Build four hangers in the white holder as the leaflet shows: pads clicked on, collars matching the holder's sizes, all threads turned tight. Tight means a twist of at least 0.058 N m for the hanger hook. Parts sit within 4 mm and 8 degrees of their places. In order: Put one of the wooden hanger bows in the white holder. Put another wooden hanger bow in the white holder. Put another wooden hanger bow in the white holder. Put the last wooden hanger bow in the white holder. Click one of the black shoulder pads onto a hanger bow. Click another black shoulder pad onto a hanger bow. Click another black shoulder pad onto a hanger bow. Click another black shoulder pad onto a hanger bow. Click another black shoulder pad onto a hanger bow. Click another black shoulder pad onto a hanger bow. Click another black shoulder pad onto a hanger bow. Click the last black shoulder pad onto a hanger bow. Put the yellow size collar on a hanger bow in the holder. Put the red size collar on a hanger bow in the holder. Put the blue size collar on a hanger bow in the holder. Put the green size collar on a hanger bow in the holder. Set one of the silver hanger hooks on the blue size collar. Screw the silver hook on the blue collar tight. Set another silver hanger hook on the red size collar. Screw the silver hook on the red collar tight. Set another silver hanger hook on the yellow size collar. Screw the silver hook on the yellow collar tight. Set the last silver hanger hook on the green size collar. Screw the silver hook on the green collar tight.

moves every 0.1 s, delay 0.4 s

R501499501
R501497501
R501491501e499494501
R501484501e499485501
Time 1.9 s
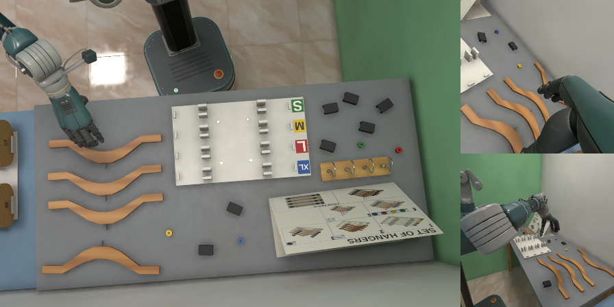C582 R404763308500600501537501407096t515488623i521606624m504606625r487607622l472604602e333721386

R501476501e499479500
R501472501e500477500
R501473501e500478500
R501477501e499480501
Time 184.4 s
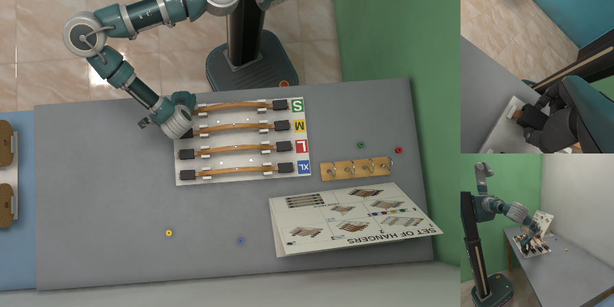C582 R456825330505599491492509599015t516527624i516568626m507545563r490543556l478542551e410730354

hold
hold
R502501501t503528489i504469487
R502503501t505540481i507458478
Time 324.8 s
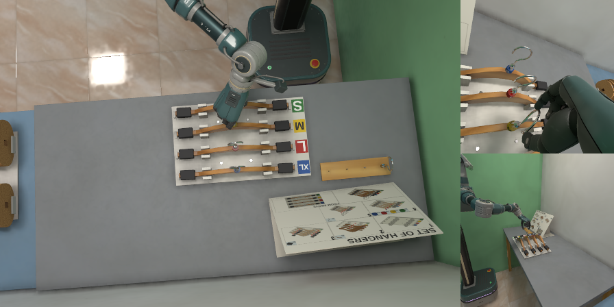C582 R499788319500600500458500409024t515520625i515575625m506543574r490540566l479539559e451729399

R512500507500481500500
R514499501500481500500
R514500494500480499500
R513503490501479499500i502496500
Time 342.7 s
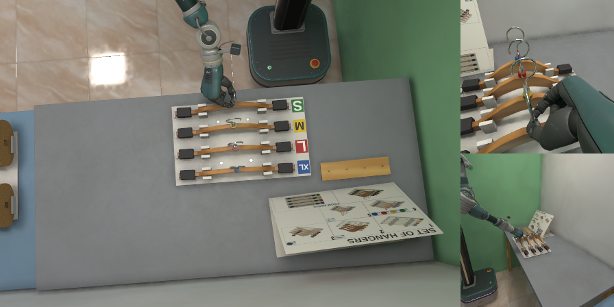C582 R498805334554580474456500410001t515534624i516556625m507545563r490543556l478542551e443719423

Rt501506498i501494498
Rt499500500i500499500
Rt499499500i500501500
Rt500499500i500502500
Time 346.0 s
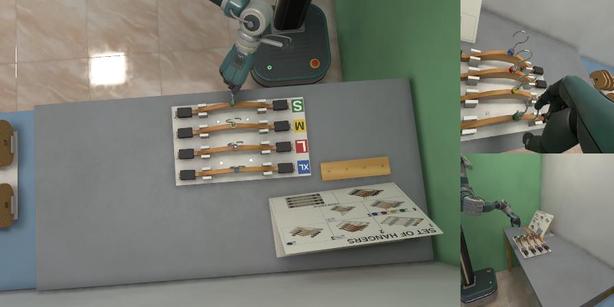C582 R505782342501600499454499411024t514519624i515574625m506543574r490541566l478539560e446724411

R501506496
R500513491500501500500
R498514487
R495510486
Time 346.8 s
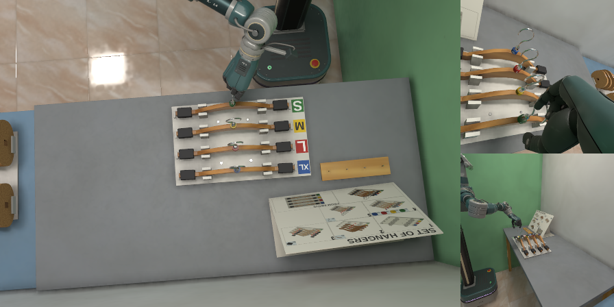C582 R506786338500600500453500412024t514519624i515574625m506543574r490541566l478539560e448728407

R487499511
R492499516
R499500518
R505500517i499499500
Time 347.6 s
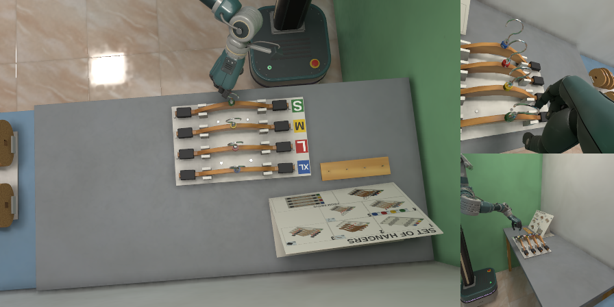C582 R497787341500600500453500412025t514519624i515575625m506543574r490541566l478539560e445723415

R515499491i500499500
R511499487
R504499484i501500500
R498499485
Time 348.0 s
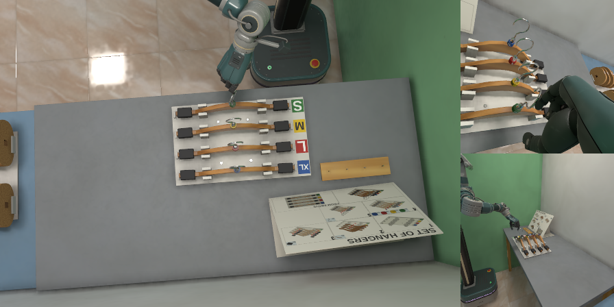C582 R502787344500600500453500412025t514519624i514574625m506543574r490541566l478539560e445725413

R491499487
R487499492
R484499498
R484500504
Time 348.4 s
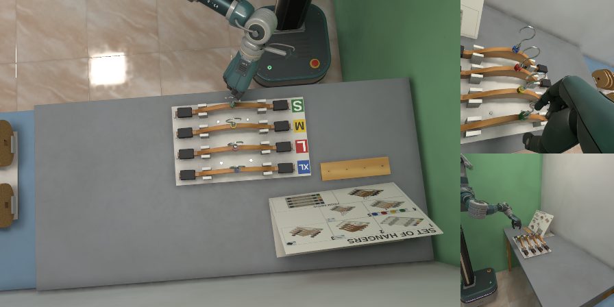C582 R506788338500600500453500412024t514519624i515573625m506543574r490541566l478539560e448729407

R487500510i499501500
R491499515
R498499518
R504500518
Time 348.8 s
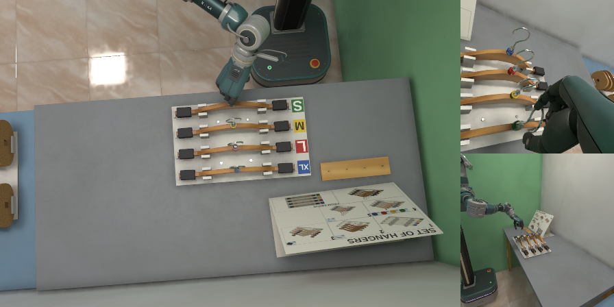C582 R500787335500600500453500412024t514519624i516573625m506543574r490541566l478539560e447728408

R510500515
R514500511
R518500505i500498500
R519500499
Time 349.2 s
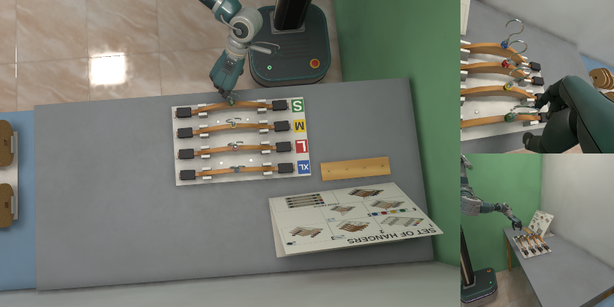C582 R497787341500600500453500412025t514519624i515575626m506543574r490541566l478539560e445724414

R516499491
R511499487e506507485
R504499485e504502489
R498499485
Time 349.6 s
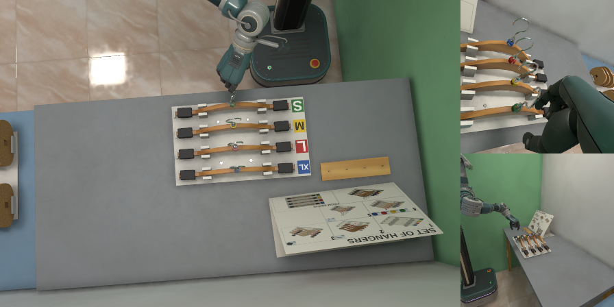C582 R502788344500600500453500412025t514519624i515575626m506543574r490541566l478539560e445725413

R492499487
R488500490
R484500497
R484499503i500502500
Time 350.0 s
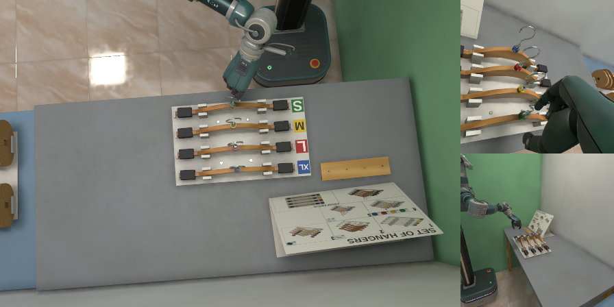C582 R506788338500600500453500412024t514519624i515573625m506543574r490541566l478539560e448729407

R486499510
R491499514
R497500517
R503500518
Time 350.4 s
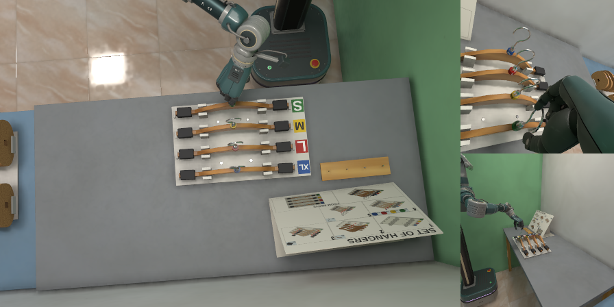C582 R500788335500600500453500412024t514519624i515573625m506543574r490541566l478539560e447728408

R509500516
R514499512i500498499
R518500505
R519500499
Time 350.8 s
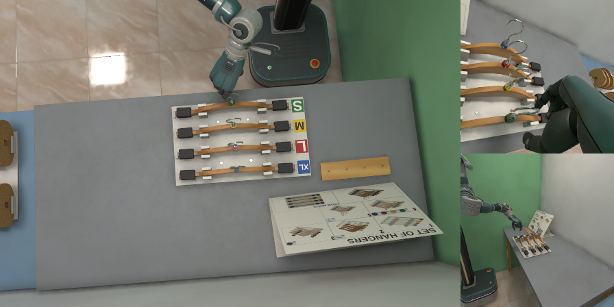C582 R497788340500600500453500412025t514519624i515575626m506544574r490541566l478539560e445724414

R516499493i500498500
R512499488
R505499485
R500499484i500500501
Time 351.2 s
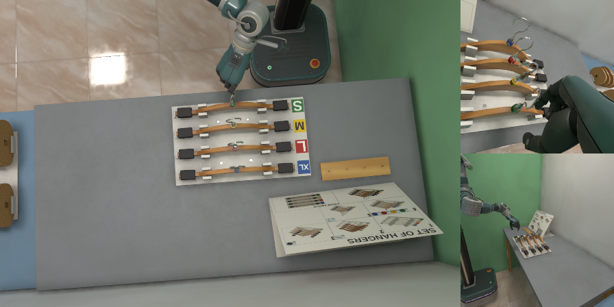C582 R502788344500600500453500412025t514519624i515574625m506543574r490541566l478539560e445725413

R493499487
R488500491i499502501
R484500496
R483500502499499500500
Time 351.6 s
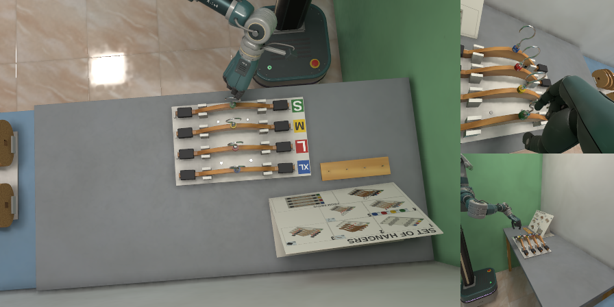C582 R506788338500600500453500412023t514519624i515572625m506543574r490541566l478539560e448729407

R485499509499493500500
R487499515500487501500
R492499519500483501500
R497499520500481500500i500500499
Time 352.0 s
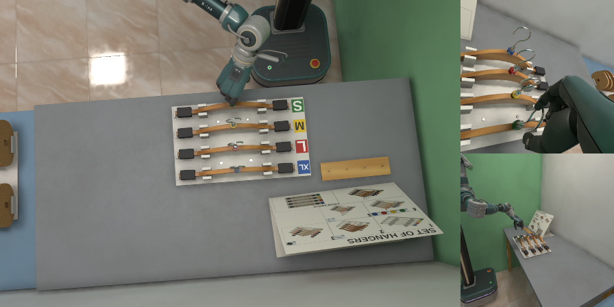C582 R500788335500600500453500412024t514519624i515573626m506543574r490541566l478539560e447728408

R504500517500481500500
R509500513500481500500
R513500507500481500500
R513499501500480500500i501498500
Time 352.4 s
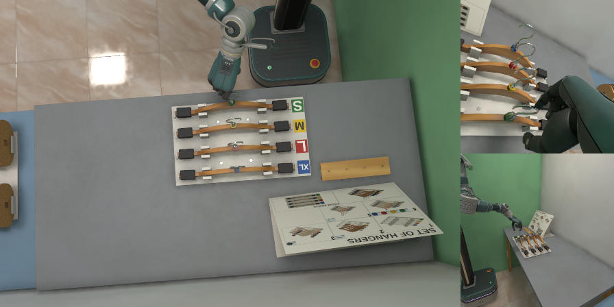C582 R495788341499600500471499404025t514519624i515575626m506543574r490541566l478539560e444720418

R512499493500480500500
R508500488500481500500
R503500485500481499500
R496499483500481500500
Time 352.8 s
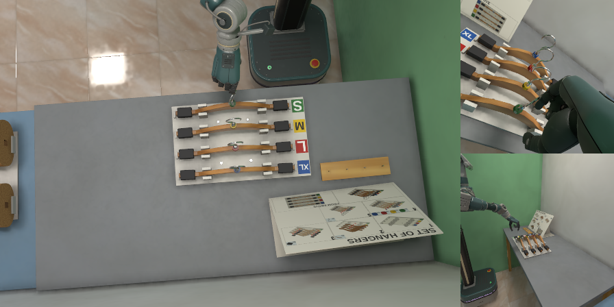C582 R499788345500600499498499400025t514519624i515575625m506543574r490541566l478539560e442715426

R489499484500481500500i499501500
R486499487500480500500
R492499494500480500500
R499499499499482500500
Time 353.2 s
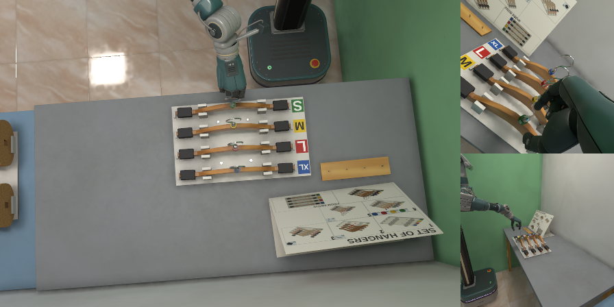C582 R501788340500600500526500403024t514519624i516573625m506543574r490541566l478539560e442716424

R503499501499488500500
hold
hold
hold
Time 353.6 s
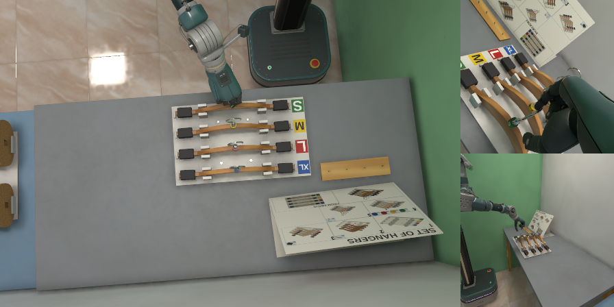C582 R497788335500600500552500414024t514519624i515574625m506543574r490541566l478539560e443716423

R501500502t500505500i500495500
Rt500511500i500490500
R502501501t501505500i501495500m500500499r500500499l500500499
R503502499t502519495i503482495m500500497r500500497l501501498
R504503498t500501500i500497500m500501500r500499500l501500500
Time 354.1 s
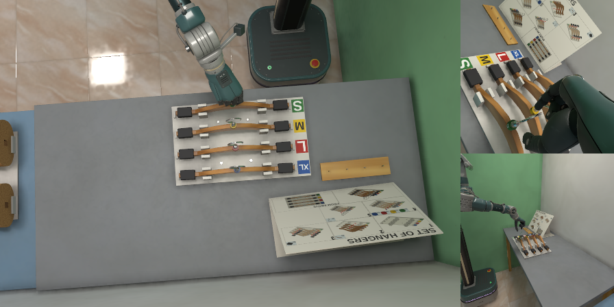C582 R497788335500600499558499418024t514519624i515574625m506543574r490541566l478539560e443717423

R503503498500502500500t500501501i499499501m500500501r500500501
R502502499500511500500t500494502i499505502l500500501
R501500500500520500500t502516495i503484494m500500499r500500498l500501499
R501499501500524501500t500501500i500499500m500500501r500499500l500501500
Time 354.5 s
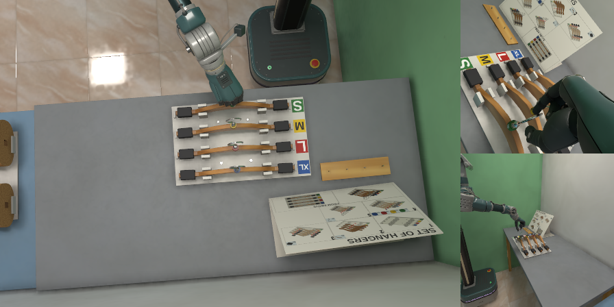C582 R497789334500600499558499418003t516533622i517560623m506543573r490541565l479539559e443717422

R501499501500525501500t500509498i500492498m500500499r500500499l500500499
R502499501500526500500t501512496i501490496m500500497r500500497l500500497
R501499501499526500500t502512496i502489496r500500497l501500497
R501499501499526500500t501501500i500500501m500500497r500500497
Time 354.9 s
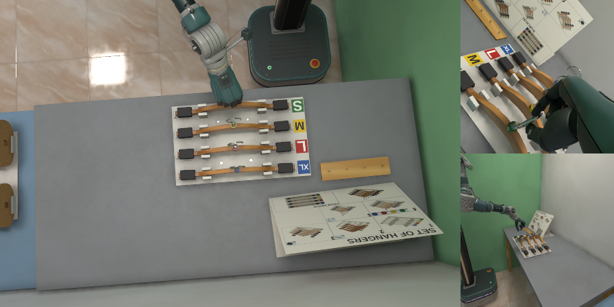C582 R498790334500600500541500409000t516537622i517555623m506544573r490540565l479539559e443718422

R501499501499526500500t501497501i499504502m500500497r500500497l501501498
R501499501500526500500t501496501i498505501m500500497l500500498
R501499501500526500500t502496501i499504501m500500497r500501498l500500498e504510485
R501499501500525500500t502497501i499504501l500500499
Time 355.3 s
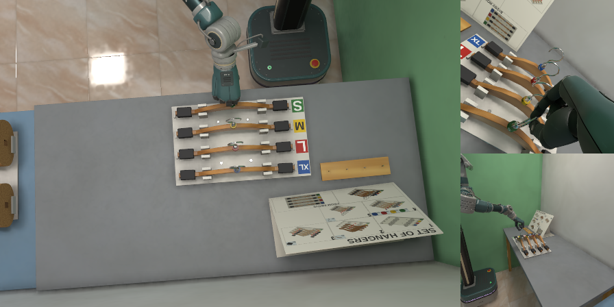C582 R498790334500600500506500400000t514541621i518552622m506544571r490540563l479540556e443719420

R501499501500525500500i499504501
R501500501500526500500t502498501m500500501r500501501l500500501
R501499501500526500500t502498501i499504501m500500502r500500502l500500502
R501499502500526500500m500500503
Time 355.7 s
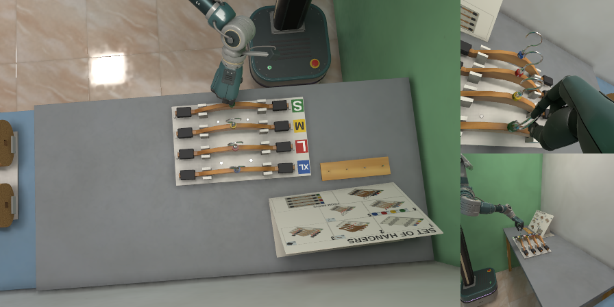C582 R498790334500600499470499405000t513536623i517556624m506544568r490540560l479540554e445724415

R501499502500525500500i499504501m500500503r500500502l501500502e512513479
R501500502501525501500t504499501r500500502
R501500501501526501500m500500502l500499502
R501499501500526500500t504499500
